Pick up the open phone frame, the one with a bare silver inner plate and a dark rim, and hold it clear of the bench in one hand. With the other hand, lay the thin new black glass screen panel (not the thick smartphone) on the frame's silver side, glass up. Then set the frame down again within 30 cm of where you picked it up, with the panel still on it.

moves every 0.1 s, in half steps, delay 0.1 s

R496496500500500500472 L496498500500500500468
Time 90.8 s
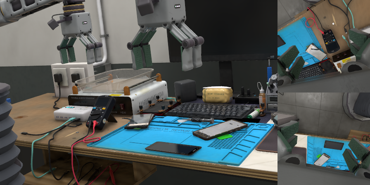C512 R513528440500600500425500566112e457448359 L453534543499600500426499567112e363493583

R500500506502502498500 L498498498500498500500
R504506516 L500498496498492500500
R509518532506504496500 L506500492496486502500
R515528552508508492500 L510502490496478504500
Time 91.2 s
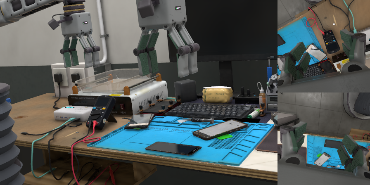C512 R514530443501600502426500567084e458448359 L453534542499600499423500564080e363493583

R522538568512512488500 L512502486494472504500
R528544579514514486500 L514502484492466504500
R526544579514514486500e565540535 L514502482492466504500
R522540572512512488500e559540535 L512502484492470502500
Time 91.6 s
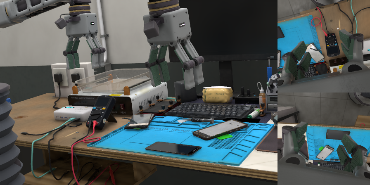C512 R518537455509599508431500572084e469454364 L456535540496600495413499549080e367494581

R519536566512510488500 L510502486492472502500
R517528556510510490500e547554523 L508502488494476502500
R513522544508508490500e538554517 L508500490496482500500
R511520538508506492500e530540517 L506500492496484500500
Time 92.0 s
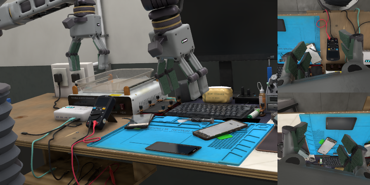C512 R524547471518597514438500579084e480463370 L460536536496599489404499528080e369495579

R511518538508506492500e527516527 L506498492496484500500
R513520540506506492500e523484543 L506500492496482500500
R513522544506506490500e521464560 L506500492494482500500
R511526546506508490500e521466562 L506502490494480500500
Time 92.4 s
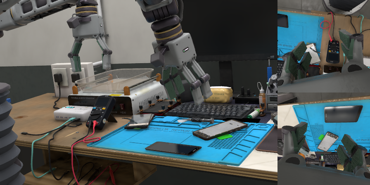C512 R527552479524596517442500582084e485466376 L462537534497599486401499515080e370496578

R513524548508508492500e521476562 L508500490494480500500
R515528550508508490500 L508500488494478500500
R517534554508508488500 L510500486494476500500
R517540558508510488500 L512502486494474498500
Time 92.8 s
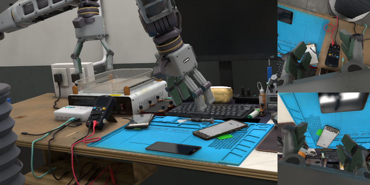C512 R531558489532593519448501585084e489460389 L464537532499598481400499499080e371498578

R515542560510510488500 L514504486492470498500
R515544558510510488500 L514506484490466498500
R513536546508508490500 L514508484490464496500
R507526532504506492500 L514510484490462496500
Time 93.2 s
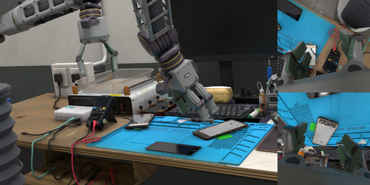C512 R536568502542588521455500589084e494459407 L468539529505597476403499476080e371500577

R502510516 L514512484492462496500
R498500506502500498500 L512512484492462496500
R498496500 L512514486492462494500
L514516488492462494500
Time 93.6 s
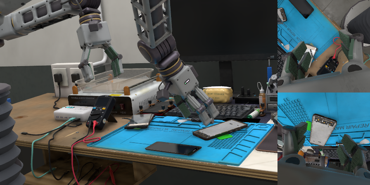C512 R537571505544587522456500590084e496460413 L471542526515595473413499450080e370503578

L514516488492464492500
L512514488492464492500
L510512488492466492500
L510510488494470494500
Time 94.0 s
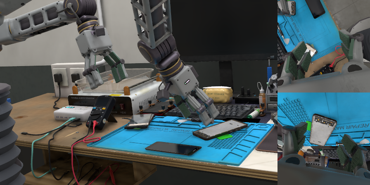C512 R537571505545587522456500590084e496460413 L474546523526593473428500431080e367507579

L508508492496476496500
L504504494498484496500
hold
L498498500500498498500
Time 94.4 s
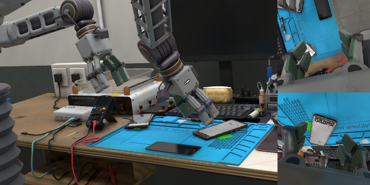C512 R537571505544587522456500590084e496460413 L476548521534591476442500418080e367509579

hold
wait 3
R496494498
R496492498 L494494500
hold
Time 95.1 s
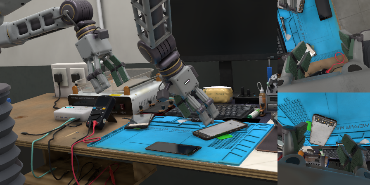C512 R537571505544587522456500590084e496460413 L476548521535590476443500418080e366509579

hold
hold
R502504500500500498500
R506514502502500496500
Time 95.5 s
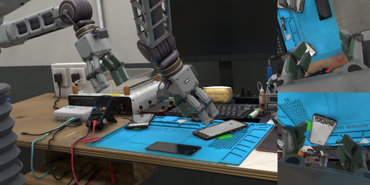C512 R537570505545587522456500590084e495460413 L476548521535590476443500418080e366509579

R514528502504500496500
R518536502504500496500
R516534502504500496500
R510526502504500496500
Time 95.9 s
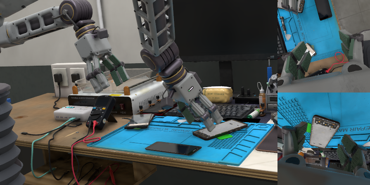C512 R540576505547585523456499590084e497463415 L476548521535590476443500418080e366509579

R504516500
R500508500
hold
hold
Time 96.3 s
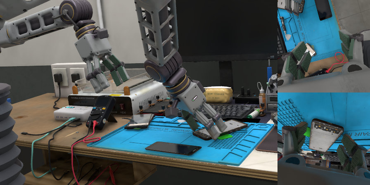C512 R542581505548584525456499590084e498466417 L476548521535590476442500418080e366509579

R496496500500500500460
R498496500500500500460
R498496500500500500460
R496496500500500500460
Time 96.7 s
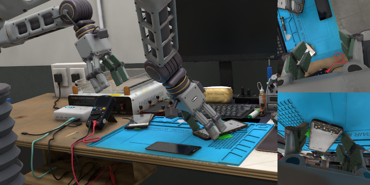C512 R542581505548584525456499590072e498466417 L476548521535590476443500418080e366509579

R498498500500500500490
R498498500500500500490
R498498500500500500490
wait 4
R498492500
R498486500
R498472502500496500500
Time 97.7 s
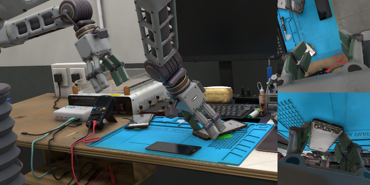C512 R542581505548584524456499590070e498466417 L476548521535590476443500418080e366509579

R496460504500492498500 L496496498
R494448508500484498500
R496446510500478500500 L498498498
R496452514500470500500e490476488 L504500494
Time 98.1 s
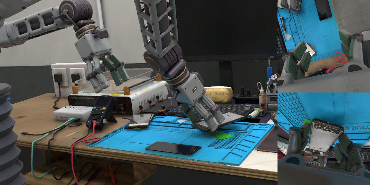C512 R542575506547584526452499588070e497463414 L476548521535590476442500418080e366509579

R494462518500466500500 L514506484
R494474520500466500500 L529512471
R494484518500466500500 L541518457
R494488516500464500500 L553524447
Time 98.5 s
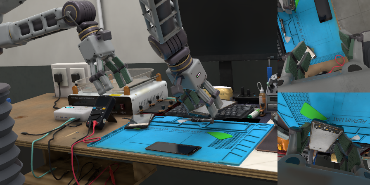C512 R541566510538585537432499573070e495459411 L479550518535591476442500418080e370509577

R492486518500464500500 L559528441
R492486518500466500500 L561528439500500500500
R492488516500466498500 L561528439
R492486518500464498500 L559534441
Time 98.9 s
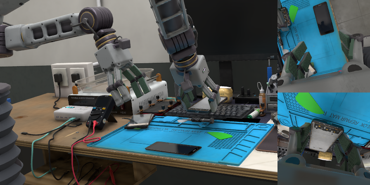C512 R540565514528585544417499555070e495461409 L491556508534591476442500418080e383510565

R492486518500464500500 L555540443
R492486518500464500500 L549542451
R492488518500464500500 L541540461
R492486518500464498500 L527530471500498498500
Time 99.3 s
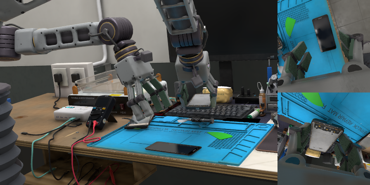C512 R539563517516586549405499532070e498468405 L503564495534591476442499418080e393513550

R490488518500466498500e508520516 L516520482
R492488516500470498500e507508526 L506508492
R492488514500472500500e505502526
R494490508500480500500e502500520
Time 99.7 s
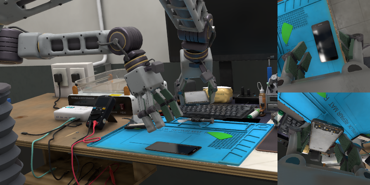C512 R538562521503586551400499507070e499472408 L510570490534591476443500418080e397514543

R496492504502488498500e502500518
R496494502502494498500
hold
hold
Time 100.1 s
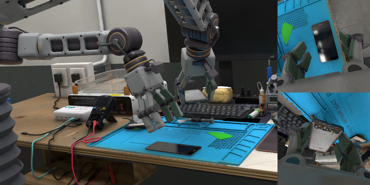C512 R538561523496586551400500493070e499471410 L510571490535591476443500418080e396514543

R498496500500500500500
hold
hold
L496502500
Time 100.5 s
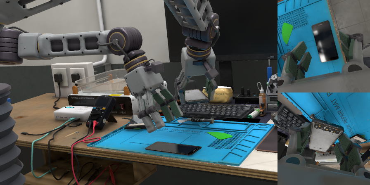C512 R538561523496586551400500493070e499472410 L510570490535591476443500418080e396514543

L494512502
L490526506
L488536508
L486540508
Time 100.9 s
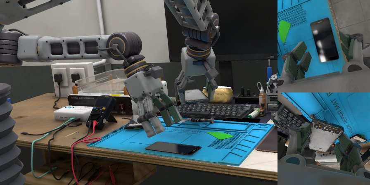C512 R538561523496586551400500493070e499472410 L509575491535591476443500418080e396516544

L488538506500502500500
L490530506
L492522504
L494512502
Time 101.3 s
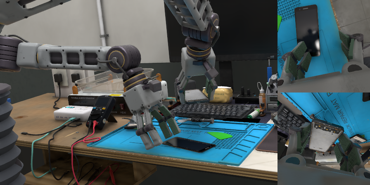C512 R538561523496586551400500493070e499472410 L507582492534591476442500418080e394520544

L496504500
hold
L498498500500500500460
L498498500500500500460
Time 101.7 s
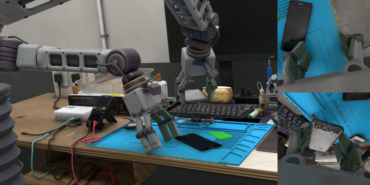C512 R538561523496586551400500493070e499472410 L507585492534591476442500419080e394521545

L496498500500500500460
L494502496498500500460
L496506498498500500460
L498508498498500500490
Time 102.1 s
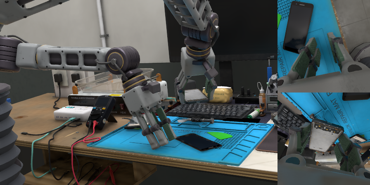C512 R537561523496586551400500493070e499472410 L507583493535591476442501418030e394520545

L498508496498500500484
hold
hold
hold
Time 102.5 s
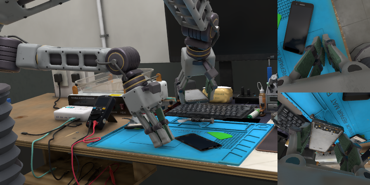C512 R538561523496586551400500493070e499472410 L507584493535591476442501418000e394520545

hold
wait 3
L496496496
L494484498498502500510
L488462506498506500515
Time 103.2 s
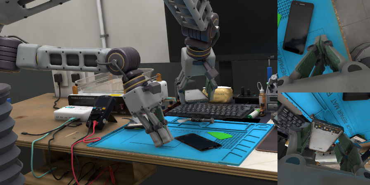C512 R538561523496586551400500493070e499472410 L507584493535591476442500418000e394520545

R494494498 L480444518498510498540
R490494490500496500500 L469432533498518496533
R484496478500490500500 L459428545496526494540
R475496461500484500500 L459426555496530494537
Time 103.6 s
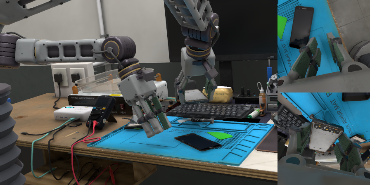C512 R537561522496586551400500492070e499472409 L503574496534590472436500423036e391517552

R465496445500478500500 L463426557496528496526
R454496433500472498500e489504446 L473426559496526496500
R442496429498468498500e487502448 L481432554496524498504
R431496438498466500500 L487448544496518498500
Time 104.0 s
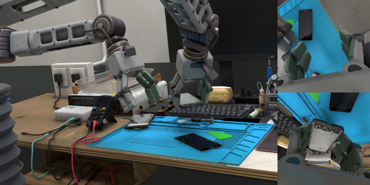C512 R530561512488586550403500477070e497474398 L496559508531588463422501438081e383514563

R423498448498466500500 L491464530498512500500
R423496462498468500500 L494480514
R429496474498472500500
R446496481498480500500
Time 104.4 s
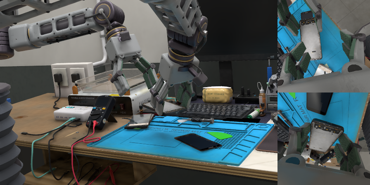C512 R517561502479586546410501456070e494477386 L495551515527587458416500445084e382511566

R464496489500488500500
R482496494
R494496496500498502500
R498496498
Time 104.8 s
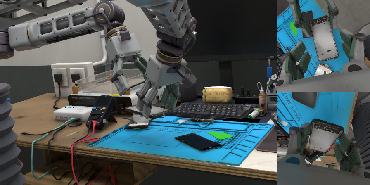C512 R508561498474587542416501445070e493479383 L495551515527587458416500445084e382511565

hold
L496498500
L496506502
L496518504498500498500
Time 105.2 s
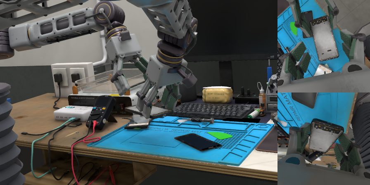C512 R508561498473587542417500445070e493479384 L495551515527587458416500445084e382511566

L494532506
L494540508
L494538508
L494530506
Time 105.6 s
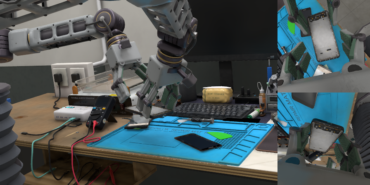C512 R508561498473587542417500445070e493479384 L494558516528586458416500445084e381514566

L496516502e504516492
L496508500
hold
hold
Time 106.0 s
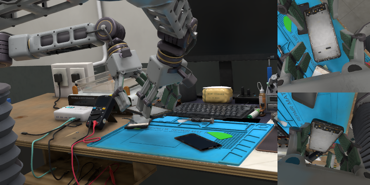C512 R508561498473587542417500445070e493479384 L494563517527586458416500445084e380518565

L498496500500500500460
L498496500500500500460
L498496500500500500460
L496496500500500500460
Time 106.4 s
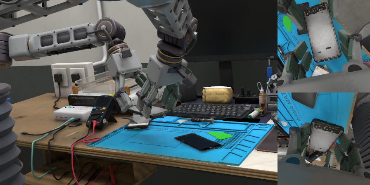C512 R508561498473587542417500445070e493479384 L494563517527586458416500445077e380518565

L496496500500500498490
L498496500500500498490
L498496500500500500490
hold
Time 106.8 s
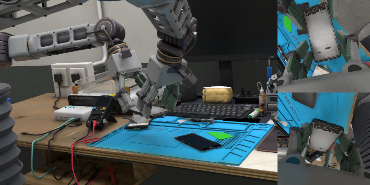C512 R508561498473587542416500445070e493479383 L494563517528586458416500445070e380518566

hold
R496496500500500498510
hold
hold
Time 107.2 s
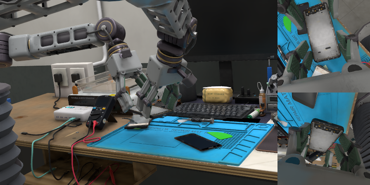C512 R508561498473587542416500445071e493479383 L494563517527586458416500446070e380518565

hold
R498494498
R496490498
R502484496498500500500
R512480494496502498500
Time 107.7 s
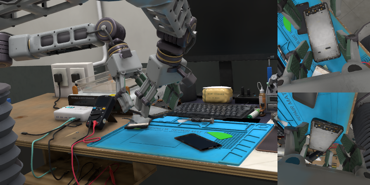C512 R508561498473587542416501445080e493479383 L494563517527586458416500445070e380518565

R528482487494504496500
R544490479490506492500
R559506473484510490500
R571528468482512490500
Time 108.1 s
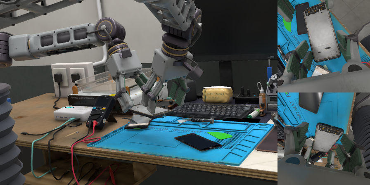C512 R514558496477589538415500447080e493478383 L494563517527586458416500445070e380518565

R571544468482512490500
R563548471484510490500
R547542477486508492500
R532530483490506494500
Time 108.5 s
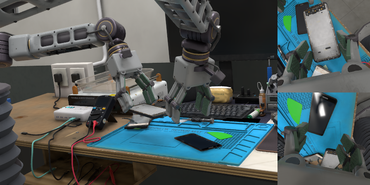C512 R527565490484594529411500454080e495475389 L494563517527586458416500445070e380518565

R518514492494504494500
hold
R498498498
hold
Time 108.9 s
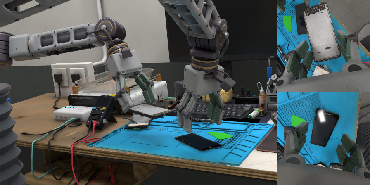C512 R534571487489597523410500457080e496474393 L494563517527586458416500445070e380518565

hold
R498504500
R498516502
R498532502
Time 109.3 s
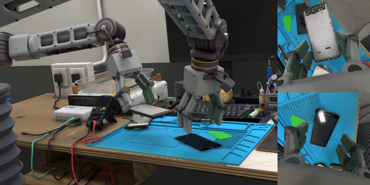C512 R534572487489597523409500458080e496474393 L494563517527586458416500445070e380518565

R498542502
R498542502
R500532502500498500500
R498518500e506502522
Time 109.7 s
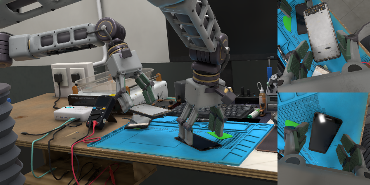C512 R534581487489597523410500457080e498476397 L494563517527586458416500445070e380518565

R496506500502500500500e504496518
hold
hold
R498498498
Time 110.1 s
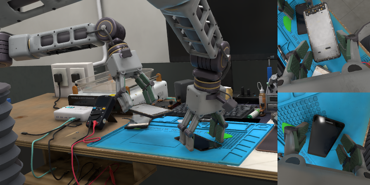C512 R534584488489596524410500457080e498475399 L494563517527586458416500445070e380517565

R498498498500500500460
R498498498500500500460
R496498498498500500460
R492502498498500502490
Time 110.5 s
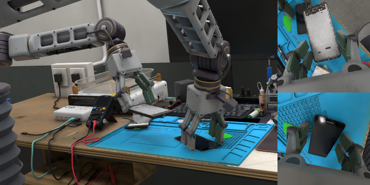C512 R535583488489596524410501457069e498475399 L494563517527586458416500445070e380517565

R494504498500500502490
R494504498500500502490
R494504498500500502490
hold
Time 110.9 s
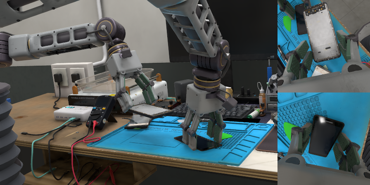C512 R535583488490597524410501457065e498475399 L494563517527586458416500445070e380517565

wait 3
R494500498 L498496500500500498500
R496494496
R498478496 L496496500
R506460496 L494496500500500498500
R514442498
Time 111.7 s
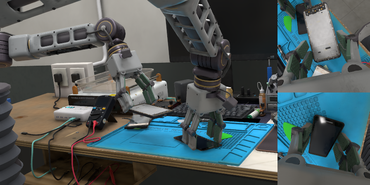C512 R535583487489597524410500457065e498475398 L494563517528586458416500445070e380518566

R520430496
R522420496 L498496500498500498500
R516416496500498500500
R498422498500496498500
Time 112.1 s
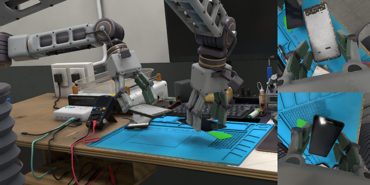C512 R539568487489596524410500457065e496473394 L494563517529586457416501445070e379518566

R478434498498496498500
R454456499500496498500
R434474501500494500500
R426492502500492500500
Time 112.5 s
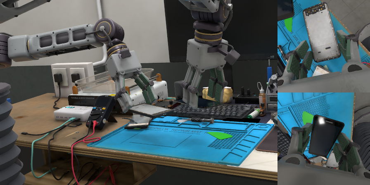C512 R535555486489597524411501455065e493471389 L494563517529586457416501445070e379518566

R426500502502492498500
R432506502502494498500
R442508501500494500500
R458506501
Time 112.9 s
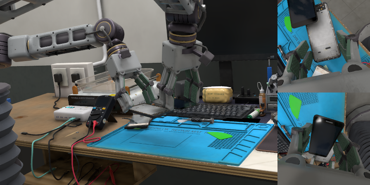C512 R521555487490596524413503450065e491473383 L494563517529586457416501445070e379518566

R472502501500496500500
R484500500502498500500
hold
hold
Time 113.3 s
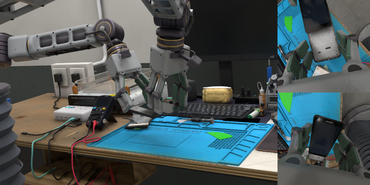C512 R514557488489596524415503448065e491474382 L494563517529586457416501445070e379518566

hold
R494496504
R488498510
R482500520
